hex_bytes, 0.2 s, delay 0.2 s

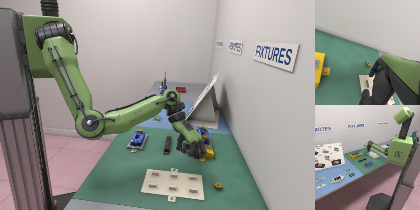R 132 413 662, -4 100 -5, 73 0 -68, 21, tips 17 22 106, 17 72 107, 6 44 74, -10 40 66. Base. Camera 475, 1 31 95, 100 -4 0

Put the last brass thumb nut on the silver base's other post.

7C49E180E828847950C56800800800800800800800800800800800800800800800
